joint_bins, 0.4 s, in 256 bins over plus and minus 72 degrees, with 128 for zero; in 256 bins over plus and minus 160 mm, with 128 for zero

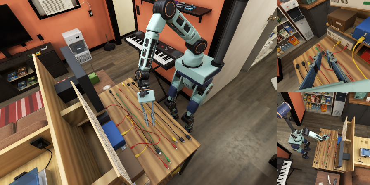R joints 18 38 19 113 -100 -33 43, 581 168 186, 37 66 -65, 87 -49 0, 21. Torso joints 428. Base. Camera 800 487 889, -32 -58 -74, -80 59 -11

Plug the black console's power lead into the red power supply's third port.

109 141 125 107 108 122 143 39 128 128 128 128
